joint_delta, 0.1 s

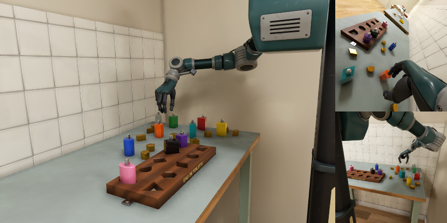R joints 45 52 -50 80 99 -72 -72, 532 -229 121, 1 1 -100, 9 100 1, 46, tips 15 16 124, 23 77 125, 6 77 126, -10 41 66, -22 39 59. Torso joints 844. Base. Camera -19 734 316, 49 -85 -18, -87 -49 -3

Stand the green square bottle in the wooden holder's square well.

R519497516400517453420501t500500500i500500500m500500500r500500500l500500500 B500500500
